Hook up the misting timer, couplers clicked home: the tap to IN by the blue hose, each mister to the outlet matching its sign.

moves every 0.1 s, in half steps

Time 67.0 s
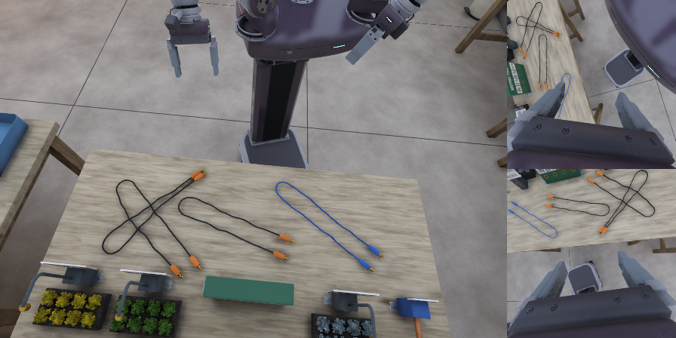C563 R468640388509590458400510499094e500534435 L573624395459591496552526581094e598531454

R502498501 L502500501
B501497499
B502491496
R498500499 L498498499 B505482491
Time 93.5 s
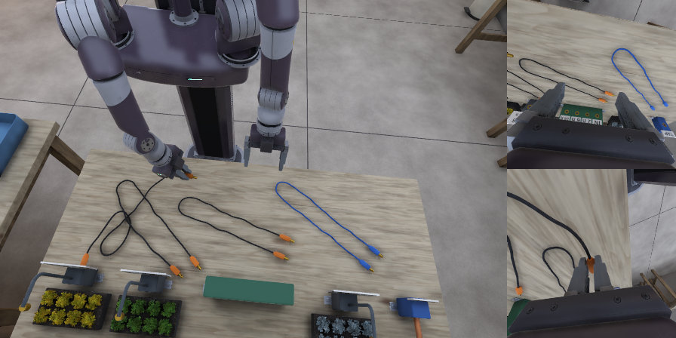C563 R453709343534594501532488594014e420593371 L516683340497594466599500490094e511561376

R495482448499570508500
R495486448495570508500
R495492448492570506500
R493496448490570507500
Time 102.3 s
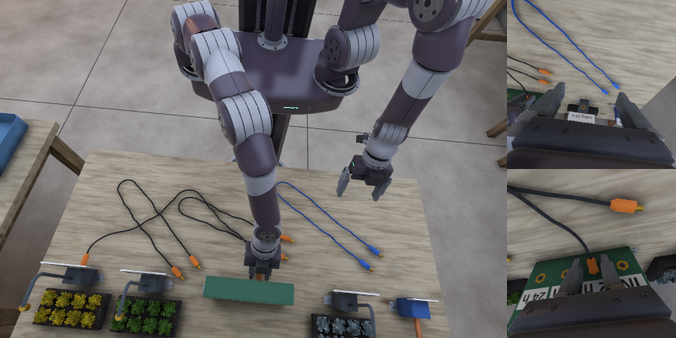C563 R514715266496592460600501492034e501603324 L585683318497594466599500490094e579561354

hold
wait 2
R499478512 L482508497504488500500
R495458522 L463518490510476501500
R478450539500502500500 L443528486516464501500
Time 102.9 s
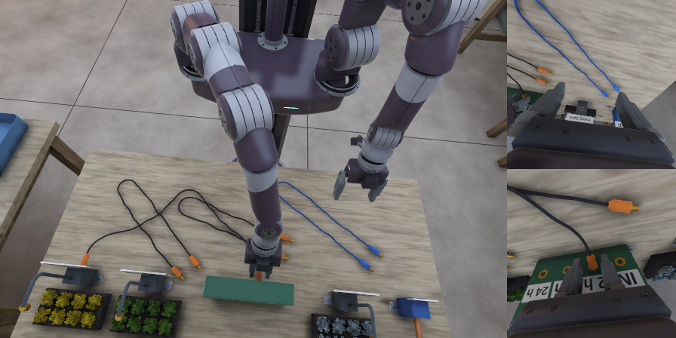C563 R514710268496592460600500492034e501599325 L581685316499595469600500498094e575563353

R457454553502504500500 L429536484522454501500
R434464564502506500500 L415540481524446501500
R416476571502506500500e475474524 L409542480520442497460e434560474
R407482576504508500500e477476511 L406544476513440491460e430550440
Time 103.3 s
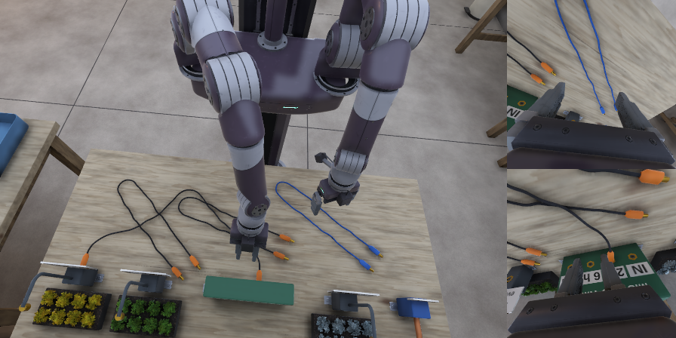C563 R502703280495592460599501488034e494587331 L565694312509599486593497536092e561575352

R403484576504508498500e474472504 L406548468505436488460e422556437
R399482580504508498500e470474502 L404550464495436484473e415564453
R397480585504506498500e470474502 L404548464483436483500e416572471
R397480585504508498500 L412544467475440486500
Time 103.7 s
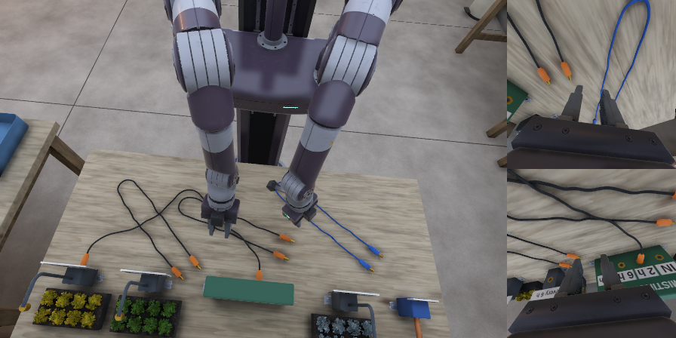C563 R482699295493592462599500483034e483577333 L544704304525597493566489575033e543589342

R399480582504508498500 L424536471473448488500
R410482574504508500500 L444526477477462491500
R426486561502506502500 L465518484484476495500
R435486552502506502500 L477512487488484499500
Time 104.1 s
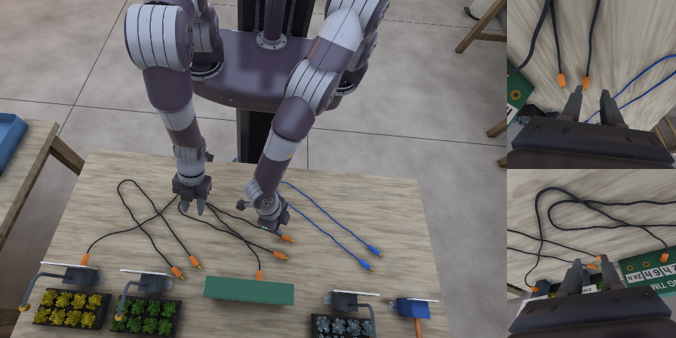C563 R463695310493593464598499479034e467572337 L531711300535593488540497592033e533601341

R433486556502506502500 L488508493492490500500
R428486561502506502500 L496502498
R424486563502506502500
R424484563504506502500
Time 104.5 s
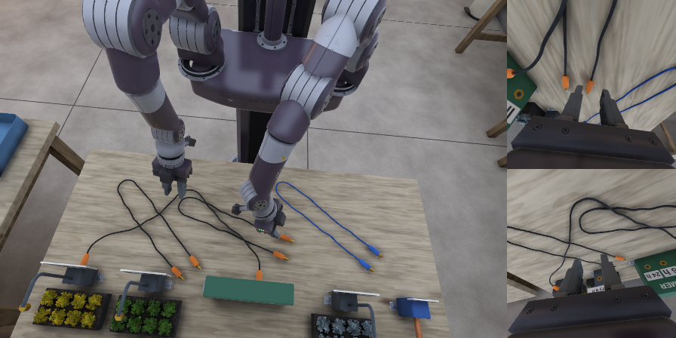C563 R448692322492593465597499475034e453569343 L530712298536592486536500593033e532603341

R430484560504506502500 L502500502500500500500
R445488548502506502500
R462492534
R481494519 L502498500
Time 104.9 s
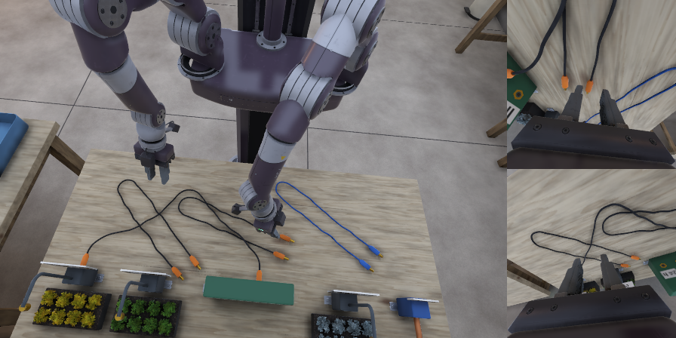C563 R436690331491594467596499472034e441566350 L529712298536592486536500593033e532603341

hold
R500498502500502500500
hold
hold
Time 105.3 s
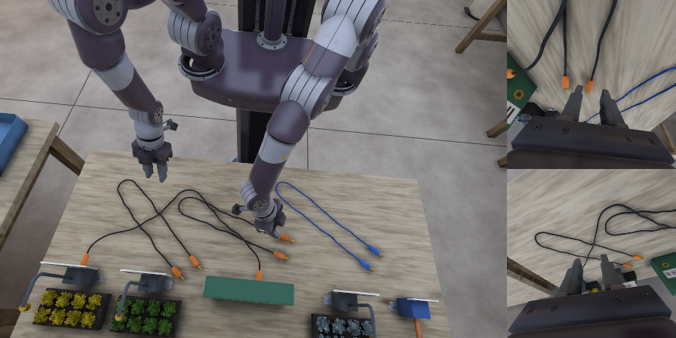C563 R435690332491594467596499471034e440566351 L529712298536592486536500593033e532603341

hold
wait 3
R504498500 L504498502
R506498500
L504498502
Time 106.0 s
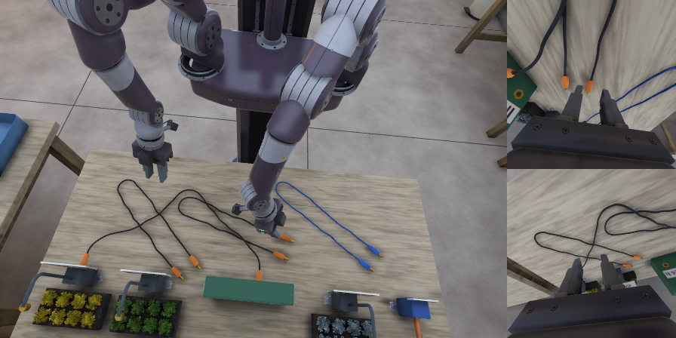C563 R436690332490594467596499471034e441566351 L530712298536592486536500593033e532603341

hold
hold
L504502500
L512512497500502500500
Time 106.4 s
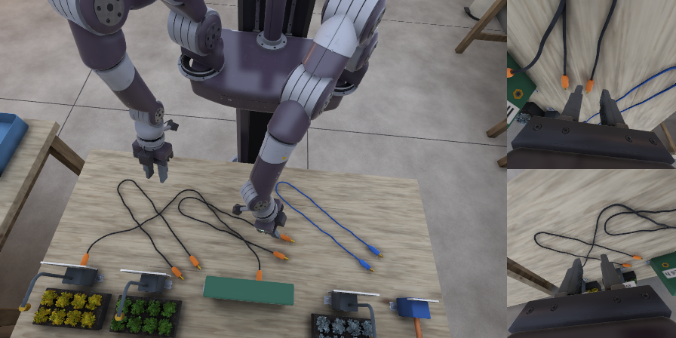C563 R436690332490594467596499471034e441566351 L530712298536592486536500593033e532603341

L520524493500504500500
L523532491500504502500
L525536490500504502500
L520532493
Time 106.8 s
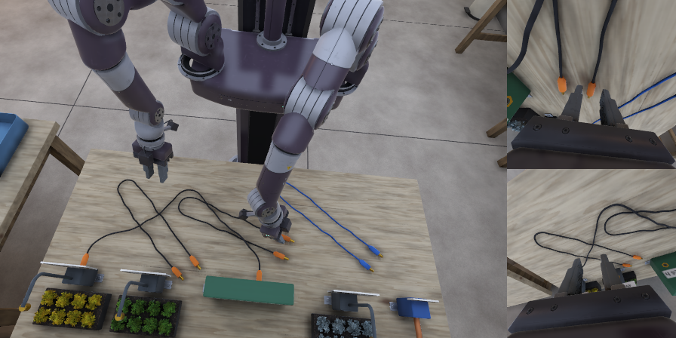C563 R436690332490594467596499471034e441566351 L535720296535593486539499592033e534608339

L514528497498502500500
L510526499
L508524500
L504514500
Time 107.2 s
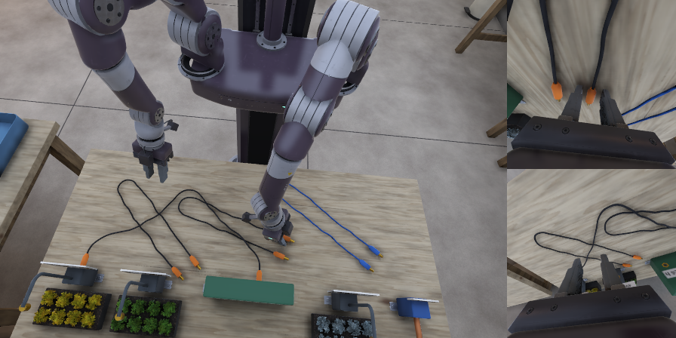C563 R436690332490594467596499471034e441566351 L537725295535592485539500592033e535613338

hold
L502504502500500500466
hold
hold
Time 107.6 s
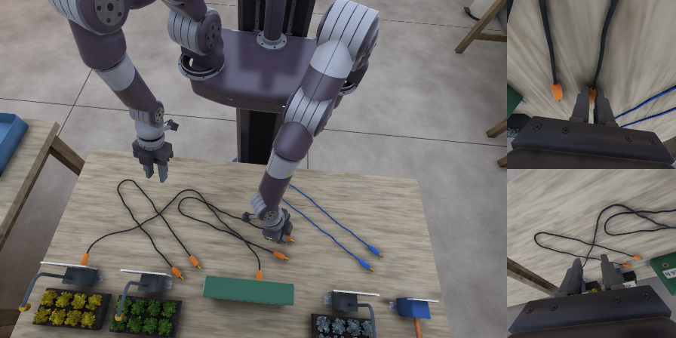C563 R436690332490594467596499471034e441566351 L536725295535592485539500592014e534613337

hold
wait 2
L502492500500512500500
L502478498500524500500
R502498502 L504462496500534502500
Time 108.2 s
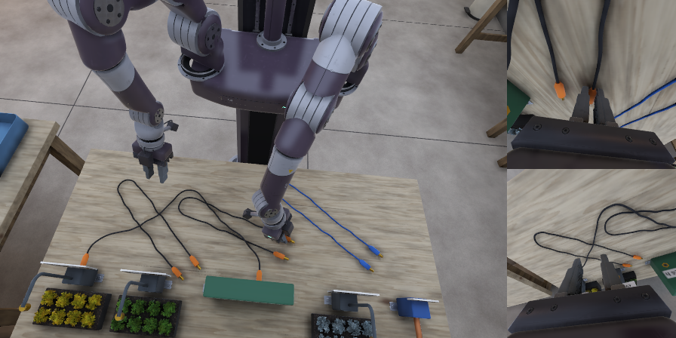C563 R436690332490594467596499471034e441566351 L536722295533592481550500587014e535611338

L508454494500544500500
L517450485500554500500
Re500500502 L529454476500560500500e534448502
L540464467500562500500
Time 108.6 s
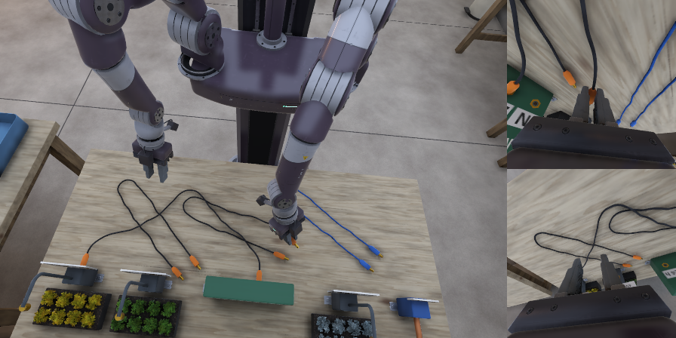C563 R436690332491594467596499471034e441566351 L540712290522593469580500560014e541600341

L546474461500564500500
L550486461498564500500
L548494461498560500500
L542502465498554500500
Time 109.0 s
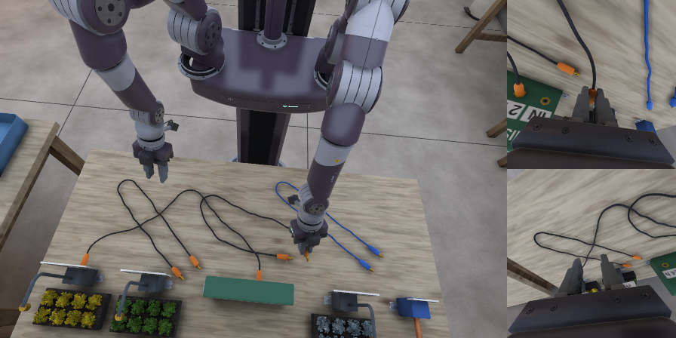C563 R436690332490594467596499471034e441566351 L550710282506593463598501518014e552596339

L536504472500548500500
L529506478500536500500
L523504485498526500500
hold
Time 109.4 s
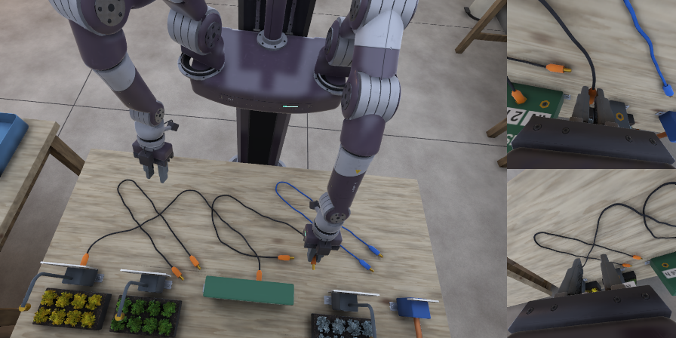C563 R436690332490594467596499471034e441566351 L556712277497592462600501492014e560598334

L504498500500504500500
hold
hold
hold
hold
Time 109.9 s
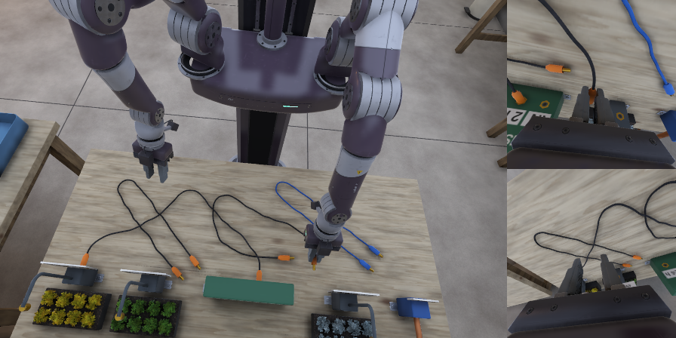C563 R436690332490594467596499471034e441566351 L556712277496593462600501492014e560597334

hold
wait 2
Re509500509 L520500495
L537502486
L549504481
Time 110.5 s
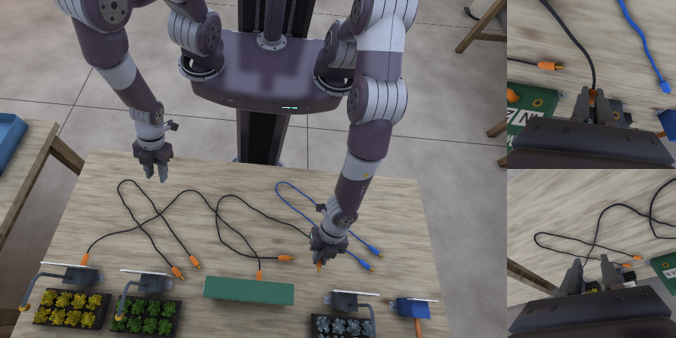C563 R436690332490594467596499471034e442566352 L561712275496592462600501492014e563598332

L555502477500500498500
L557504476
L555502477
L549502479498498498500
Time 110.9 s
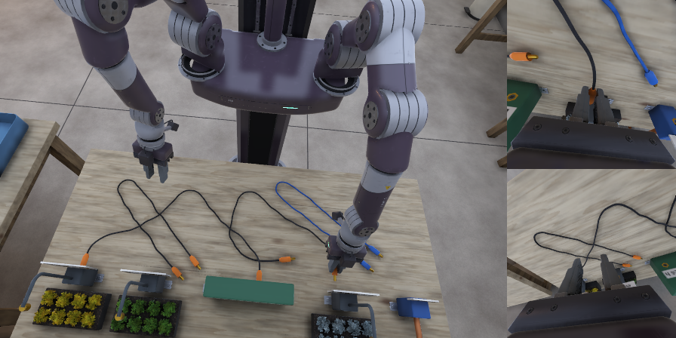C563 R436690332490594467596499471034e442566352 L573713270497593462600500492014e570599326

L541500483
L523498491
L508498498
hold
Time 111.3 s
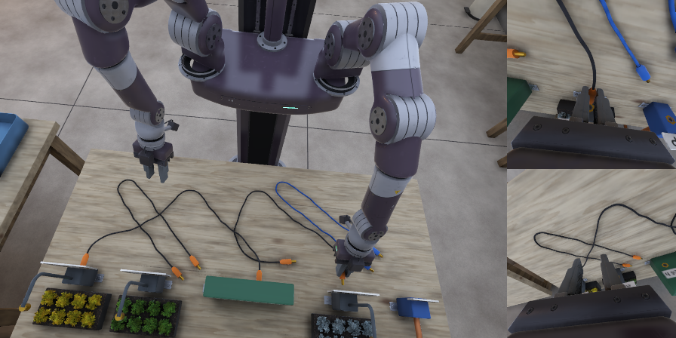C563 R436690332490594467596500471034e442566352 L577713268498592462600500492014e573599324

hold
hold
hold
L498498504
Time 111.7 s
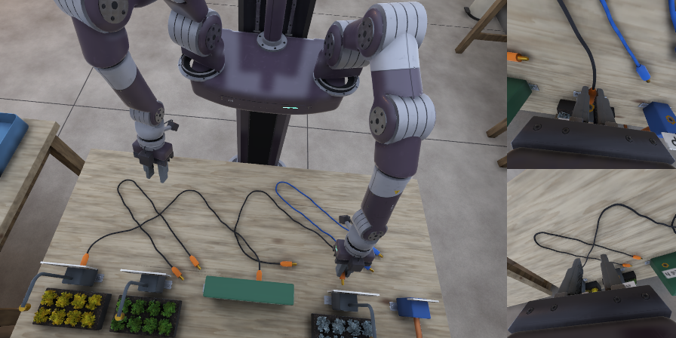C563 R436690332490594467596500471034e442566352 L577713268498592462600499493014e573599324

hold
hold
hold
hold
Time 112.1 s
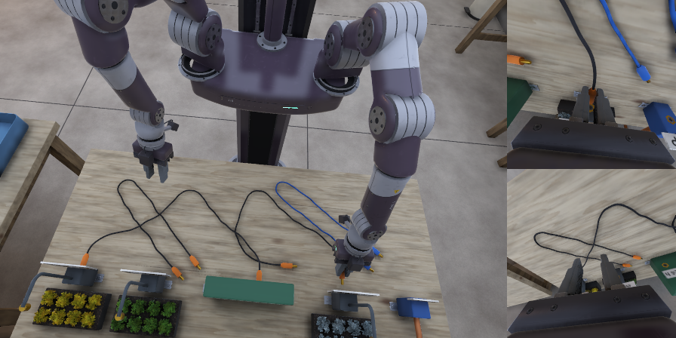C563 R436690332490594467596500471034e442566352 L577713268498592462600499493014e573599324

L503498490500502502500
L509498481
L509502481
L503502484500500500500
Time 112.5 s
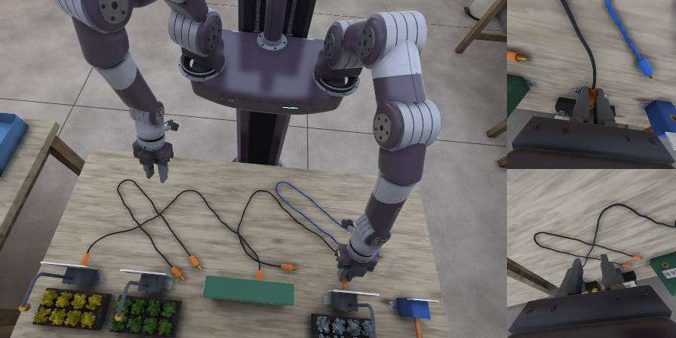C563 R436690332490594467596500471034e442566352 L578714264496592462600500492014e574599321

L499500486
L499498486
L499498490
hold
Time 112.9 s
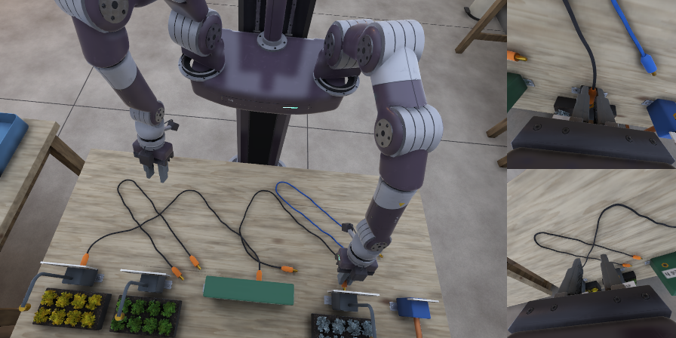C563 R436690332490594467596500471034e442566352 L578714262497593463600500492014e574600318

hold
hold
hold
L499496484
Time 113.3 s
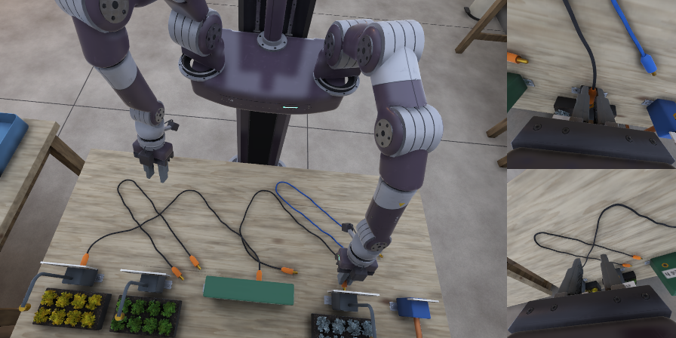C563 R436690332490594467596500471034e442566352 L578714262497593463600500492014e574600317

L496496470
L496496462
L496496460
L498496460
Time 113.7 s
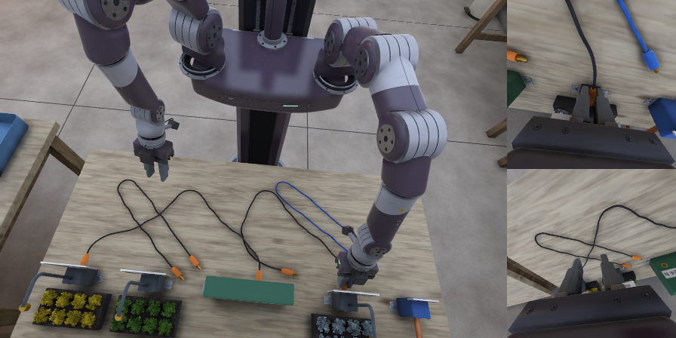C563 R436689333490594467596499471034e442566352 L578714260497593465600500492014e574599313

hold
hold
hold
hold
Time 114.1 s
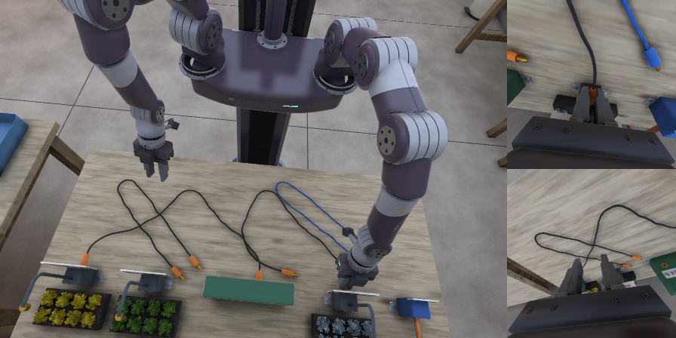C563 R436689333490594467596499471034e442566352 L578714259497593464600500492014e574599312

L498496466
L496496464
hold
L496496466
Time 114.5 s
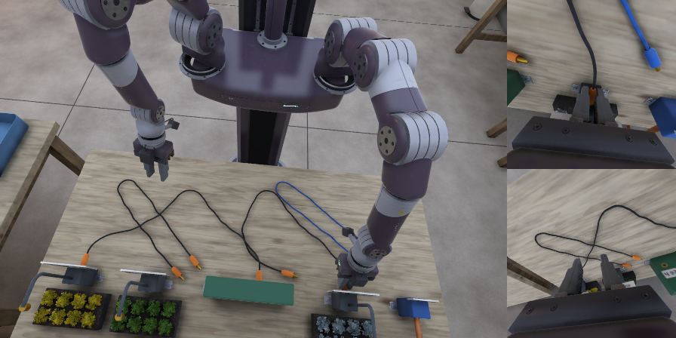C563 R436689333490594467596499471034e442566352 L578714259497594465600500492014e574599311

L499496480
L500496494
L500496502
L498496506
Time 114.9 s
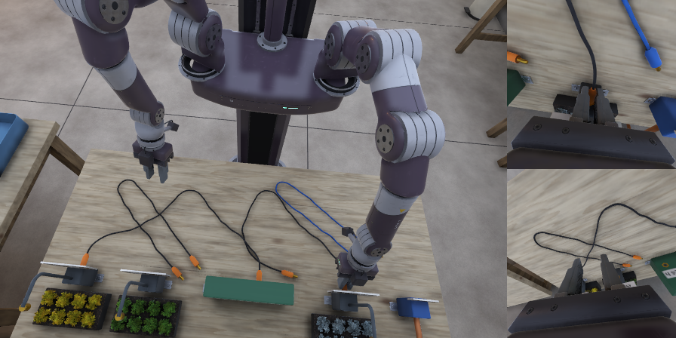C563 R436690331490594467596500471034e442566352 L578714259497593463600500492014e574600315

hold
L498496502498502500520
hold
L500496502500500500500
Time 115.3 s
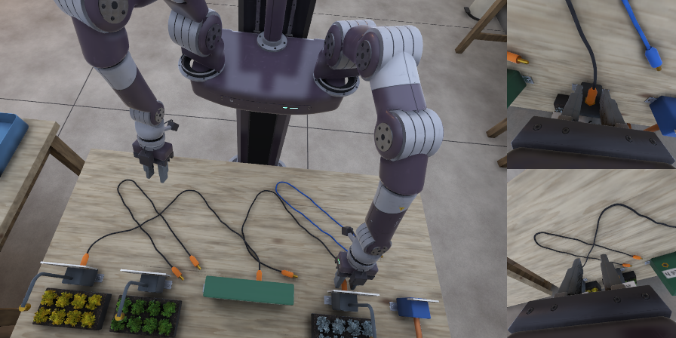C563 R436690332490594467596500471034e442566352 L578714260497592462600500491034e574600316

hold
hold
L500500502
hold
hold
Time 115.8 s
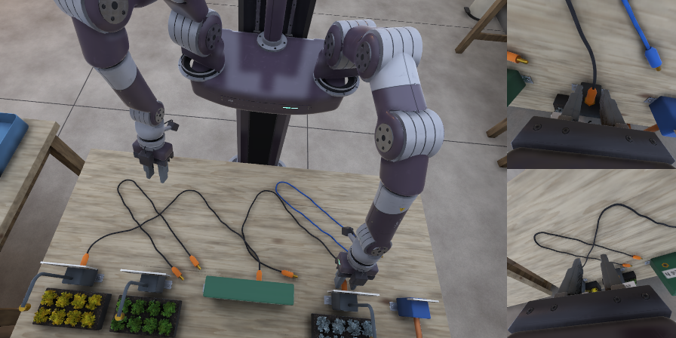C563 R436690332490594467596500471034e442566352 L578714260497593462600500492034e574600315

R520504493500492502500 L501480512
R543508481500482502500 L501460522
R568512470500472502500 L504450540500498500500
R586516461500464504500 L510448562500496500500
